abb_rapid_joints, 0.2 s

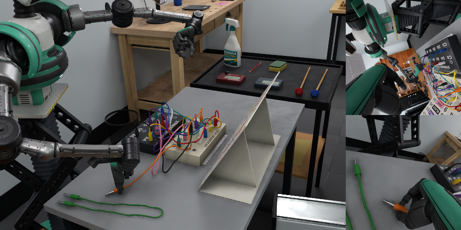R joints 20 63 -36 91 99 -86 -99, 328 -321 814, -10 -4 -99, -38 92 0, 2, tips 15 34 124, 16 57 125, 7 44 67, -9 40 59, -21 40 54. L joints 95 30 -120 30 0 110 -6, 562 202 1075, 26 -86 -43, 95 30 -1, 8, tips 15 -30 124, 15 -63 125, 6 -43 74, -10 -40 66, -22 -39 59. Torso joints 315. Base. Camera 580 -1249 1550, -6 89 -46, 100 3 -7
T_ROB_R: MoveAbsJ [20.4,62.8,-35.8,91.3,99.4,-86.3,-99.3], vmax, fine, tool0;
T_ROB_R: g_MoveTo 1.6;
T_ROB_R: Set_thumb [14.8,34.0,124.2];
T_ROB_R: Set_index [15.9,57.3,125.1];
T_ROB_R: Set_middle [6.6,43.8,67.1];
T_ROB_R: Set_ring [-9.5,39.7,59.2];
T_ROB_R: Set_little [-21.0,39.8,53.6];
T_ROB_L: MoveAbsJ [95.2,30.1,-120.5,29.5,0.3,109.9,-5.6], vmax, fine, tool0;
T_ROB_L: g_MoveTo 8.4;
T_ROB_L: Set_thumb [15.3,-29.9,124.1];
T_ROB_L: Set_index [15.2,-63.3,125.4];
T_ROB_L: Set_middle [6.3,-43.3,74.1];
T_ROB_L: Set_ring [-9.9,-40.4,65.8];
T_ROB_L: Set_little [-21.5,-38.8,59.4];
Set_torso [314.6];
Set_base [0.0,0.0,0.0];

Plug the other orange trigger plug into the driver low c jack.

T_ROB_R: MoveAbsJ [27.3,56.7,-40.0,84.2,96.0,-95.3,-94.5], vmax, fine, tool0;
T_ROB_R: g_MoveTo 0.0;
T_ROB_R: Set_thumb [16.2,49.8,118.9];
T_ROB_R: Set_index [17.8,44.0,119.7];
T_ROB_R: Set_middle [6.6,43.7,65.4];
T_ROB_R: Set_ring [-9.5,40.8,57.6];
T_ROB_R: Set_little [-20.8,40.2,52.6];
T_ROB_L: MoveAbsJ [95.0,29.8,-120.4,28.9,0.3,110.2,-5.5], vmax, fine, tool0;
T_ROB_L: g_MoveTo 8.5;
T_ROB_L: Set_thumb [15.1,-29.4,124.5];
T_ROB_L: Set_index [15.2,-63.1,125.9];
T_ROB_L: Set_middle [6.2,-43.4,74.0];
T_ROB_L: Set_ring [-9.9,-40.3,65.2];
T_ROB_L: Set_little [-21.0,-39.5,58.8];
